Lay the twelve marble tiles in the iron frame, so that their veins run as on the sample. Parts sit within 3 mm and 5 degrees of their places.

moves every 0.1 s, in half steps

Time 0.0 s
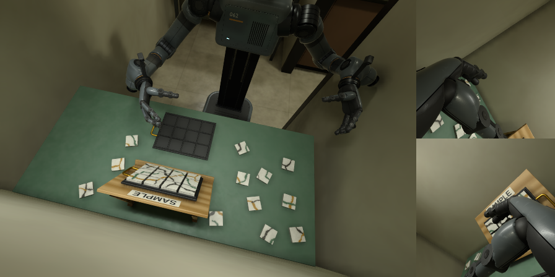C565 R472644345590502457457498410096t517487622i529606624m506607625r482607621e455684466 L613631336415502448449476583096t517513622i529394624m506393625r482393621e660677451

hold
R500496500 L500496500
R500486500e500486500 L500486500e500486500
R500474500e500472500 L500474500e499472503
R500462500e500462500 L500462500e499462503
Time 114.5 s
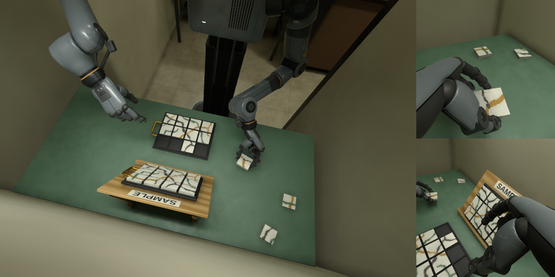C565 R450637338538590520536505407042t517506624i527586625m506544575r487540566e398575435 L548688316463576446414493550031t517487624i526424625m506455564r486457556e604657416

L414500590499572504500e572468537
L400500570501572502500e548476500
L389500554500570500500e526486469
L377500537502566499500e502498443
L371498524503562497500e481504422
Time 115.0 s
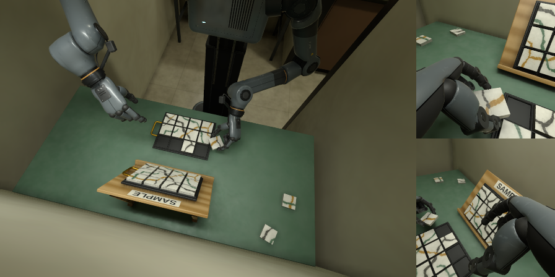C565 R450637338538590520536505407042t517506624i527586625m506544575r487540566e398575435 L517689334439576480460492591031t517487624i526424625m506455564r486457556e614653415

L369500510501556496500e462508407
L368504500501554496500e446506401
L375504494501548496500e437502406
L388504488501540496500e434496413
L406506486499532498500e441492430
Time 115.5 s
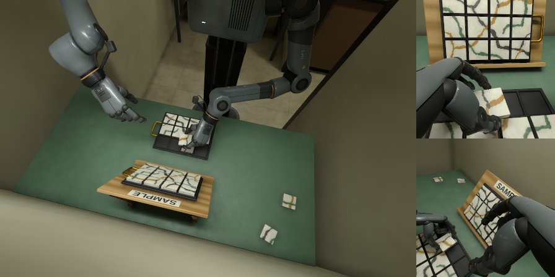C565 R450637338538590520536505407042t517506624i527586625m506544575r487540566e398575435 L485690335440579508502492600031t517487624i526424625m506455564r486457556e600654391

L427506486500524500500e450490446
L451506490500516500500
L470506490500508500500
L488502493498504501500
L495498497
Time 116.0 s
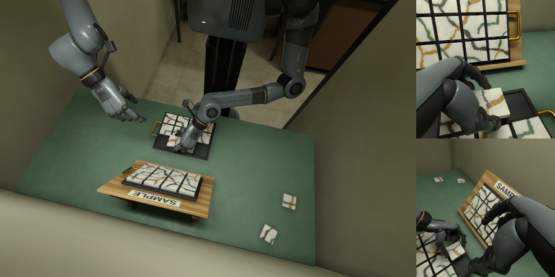C565 R450637338538590520536505407042t517506624i527586625m506544575r487540566e398574435 L475692334441580514514493599031t517487624i526424625m506455564r486457556e592652383

hold
hold
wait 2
L502510501504498484500
L503520503506496471500
L499516502505496469500
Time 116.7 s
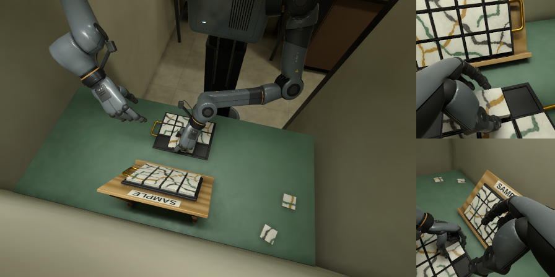C565 R450637338538590520536505407042t517506624i527586625m506544575r487540566e398575435 L476695334452586515510488599031t517487624i526424625m506455564r486457556e589652381

L494508500505498475500t501491499i499508498
L493502496t501497500i500503500
L492500494t500501500i500499500
L496500495t500501500i500499500
L498498499500500500500t500502500i500498500
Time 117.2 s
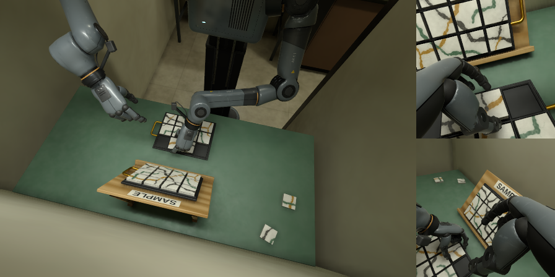C565 R450637338538590520536505407042t517506624i527586625m506544575r487540566e398575435 L474696333459589517509486599033t517489624i526423625m506455564r486457556e583651378

Lt500502500i500497500m500500501r500500501
L500500500t500505500i501492500m500501505r500501505
Lt500503500m500500506r500503506
Lm500500506r500502507
L500496500498500501500t500501500i500498500m500500506r500501505
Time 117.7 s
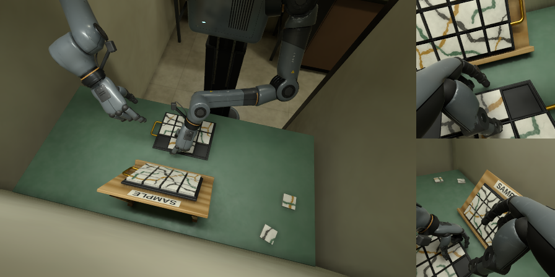C565 R450637338538590520536505407042t517506624i527586625m506544575r487540566e398575435 L474696333459590516509486599041t517493624i527415625m506455570r487460563e583651378

L501484502490500501500t500501500r500500504
L505472503484500503500i500499500m500501503e517498501
L524474503487498506500e533500507
L549482504495492506500m500500501e551502516
L581488505500486508500m500500501e572504533
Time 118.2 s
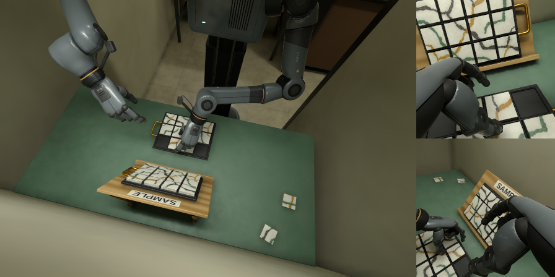C565 R450637338538590520536505407042t517506624i527586625m506544575r487540566e398575435 L481690333455589507505495600042t517494624i527414625m506456574r487460566e590651379

L603490503502482512500e593500547
L616494499503478516500e604492561
L624496494503476516500e604482567
L624498490501474516500e597474573
L623500484499474517500e586470572
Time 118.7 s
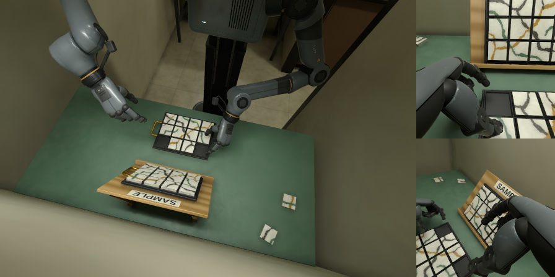C565 R450637338538590520536505407042t517506624i527586625m506544575r487540566e398574435 L514688332442581496484493599042t517494624i527414625m506456575r487460566e616647396

L622504476498472515500e573468570
L619504466500470513500e557468564
L613502458499468511500e541472553
L610504448498468507500e528478540
L603504438497466503500e515488523
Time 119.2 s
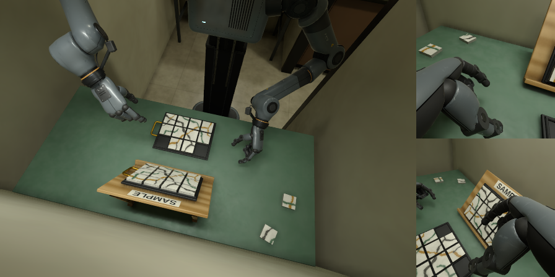C565 R450637338538590520536505407042t517506624i527586625m506544575r487540566e398574435 L545688320437575478458492590042t517494624i527414625m506456575r487460566e631639411

L595502426498466501500e503498503
L583502415501464498500e492506481
L571500404503464495500e482512460
L558498395502466493500e470518442
L547500390502468493500e460520430
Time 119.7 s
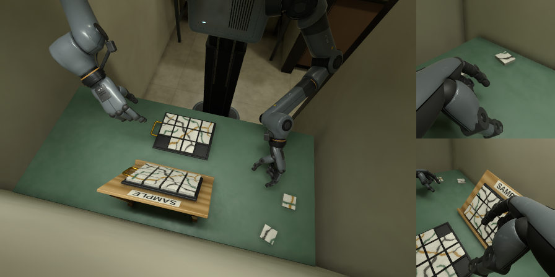C565 R450637338538590520536505407042t517506624i527586625m506544575r487540566e398575435 L566688294449576460432492573042t517494624i527414625m506456575r487460566e628641404

L535500385505468494500e447518420
L525502382505468494500e436514413
L513506383503472495500e427510409
L507512389501474496500e424504412
L501512406501478496500
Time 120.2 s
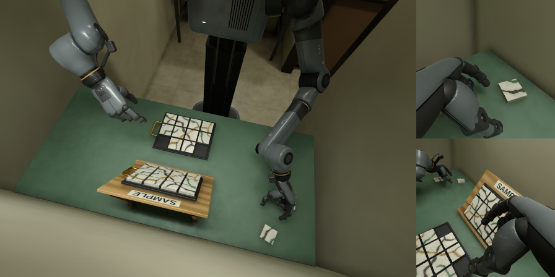C565 R450637338538590520536505407042t517506624i527586625m506544575r487540566e398575435 L572690263463579451415492552042t517494624i527414625m506456575r487460566e611644382

L496512424501484498500
L495512443499488498500
L496512457498492499500
L496512472498494501500
L497510484500496500500
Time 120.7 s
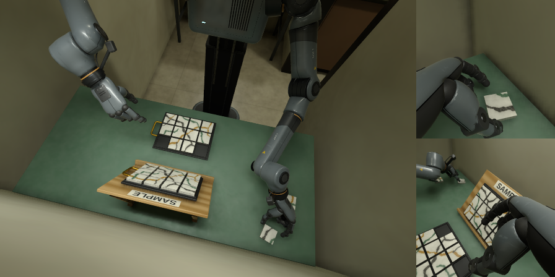C565 R450637338538590520536505407042t517506624i527586625m506544575r487540566e398575435 L571694250468579448410492543042t517494624i527414625m506456575r487460566e598642370

L498506492
hold
hold
hold
hold
L495514489
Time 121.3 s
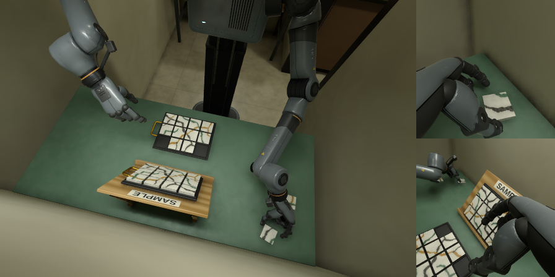C565 R450637338538590520536505407042t517506624i527586625m506544575r487540566e398575435 L571695250468579448410492543042t517494624i527414625m506456575r487460566e596641369

L490526480500498500500t500499500i500502500
L489528483i500503500
L492524488t500494500i499507500m500500498r500500498
L496518495t500497500i500504500m500500499r500500501
L500510500t500493500i500505500m500500501r500500501
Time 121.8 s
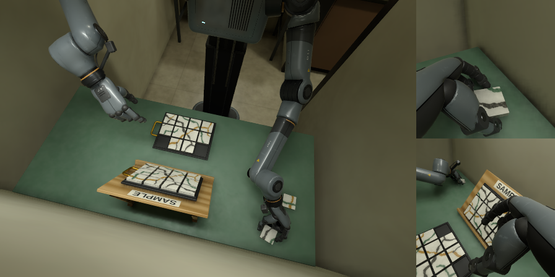C565 R450637338538590520536505407042t517506624i527586625m506544575r487540566e398575435 L569701246469579448410492543036t517490624i527420625m506456574r487460566e588640365

Lt500498500i500505500m500500501
Lt499498500i500501500
Lt499497500i500499500
Lt499499500i500503500
Lt499493500i499510499m500500498r500500498
Lt500487498i499516497m500500497r500500497
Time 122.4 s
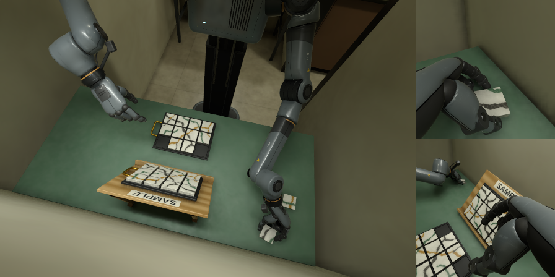C565 R450637338538590520536505407042t517506624i527586625m506544575r487540566e398575435 L569701246468579448410492543032t518488624i526423625m506456574r487460566e588640365

Lt500484498i499515497m500500497
Lt500482498i499515497m500500497r500500497
L502500499499498498500i499515497m500500497r500500497
Lm500500497r500500497
L502500499m500500497r500500497
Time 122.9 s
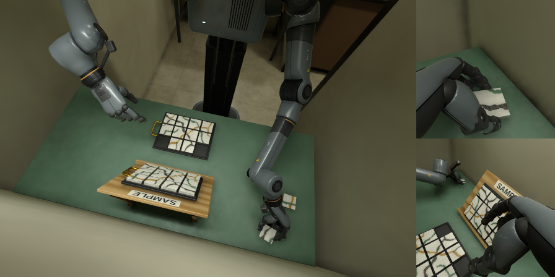C565 R450637338538590520536505407042t517506624i527586625m506544575r487540566e398575435 L569701246469579448409492542031t517488624i526425625m506456569r487460561e588640365

L502488499
L500474500t502484498i499514497m500500497r500499497
L495464506m500500497
L490460516500496500500t504486499i499513498m500500497r500499498e523500508
L475458537500488500500m500499498r500499499
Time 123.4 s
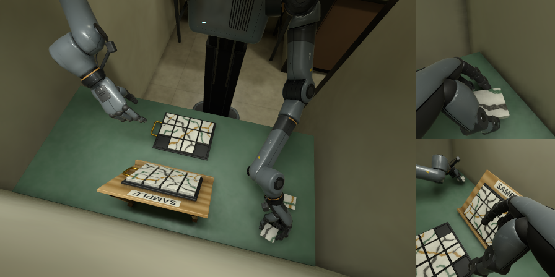C565 R450637338538590520536505407042t517506624i527586625m506544575r487540566e398575435 L568694247470579447409493541030t516487624i526425625m506456565r487459558e592640366

L455462559500480500500t503487499i499512498m500499498r500499499
L436478588500470500500r500499499
L421492607500464500500t502488499i499512498
L421504607500464500500t502489499e452534535
L430512594499468498500i499511498e450524528
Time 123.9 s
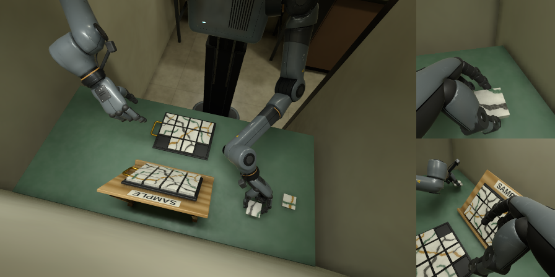C565 R450637338538590520536505407042t517506624i527586625m506544575r487540566e398575435 L552690270485579441401492515031t517487624i526425625m506455563r486457556e586649375

L449524567499476498500e456518519
L469534543500484500500e467512514
L484538524
L491534513500496500500
L497530505
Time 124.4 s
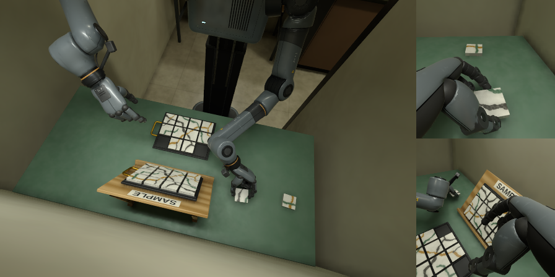C565 R450637338538590520536505407042t517506624i527586625m506544575r487540566e398575435 L545698281493579439400493501031t517487624i526425625m506455563r486457556e579652379

L498522501t502492500i499508499
L498514501t501497500i500503500
Lt500501500i500499500
Lt500501500i500499500
Lt499502500i500498500
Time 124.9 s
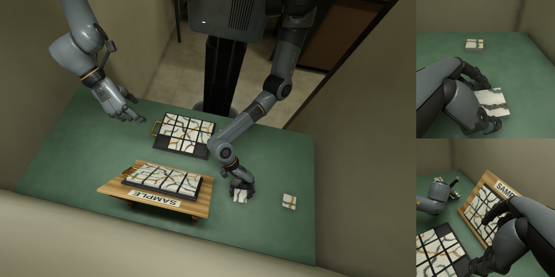C565 R450637338538590520536505407042t517506624i527586625m506544575r487540566e398575435 L544701281494579439400493501033t517489624i526423625m506455563r486457556e577652379

Lt499502500i500498500
L500502500t500506500i501493500m500500502r500501502
Lt500507500m500501506r500501505
Lm500500506r500502506
L500498500t499505499i500497499m500500506r500502506
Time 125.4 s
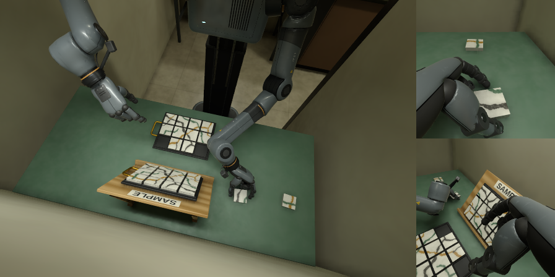C565 R450637338538590520536505407042t517506624i527586625m506544575r487540566e398575435 L544702282494579439400493501043t517495624i527416625m506456568r487459561e577652379

L500484500i500498500m500500506r500501505
L502472499t500500499r500500504
L502474499500506500500t500497500m500501503
L504484499500514500500
L508490500501530502500m500500501
